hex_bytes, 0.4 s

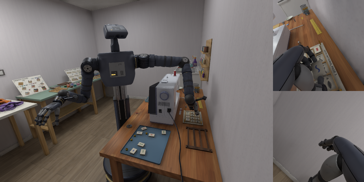R -529 376 674, -5 85 -53, -7 -53 -85, 96, tips 15 -12 123, 21 106 124, 4 106 125, -13 107 122, -28 104 102. L 487 559 1022, 32 95 -2, -33 9 -94, 25, tips 17 -20 106, 16 -74 107, 6 -45 63, -10 -42 56, -22 -42 51. Base. Camera 644, -2 30 95, 100 7 0

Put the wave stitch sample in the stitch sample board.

8008008008008008000008008008008008008008008008008008008008008008007AD45AA3E800800800E76800800800800800800800800800800800800800800800800800800
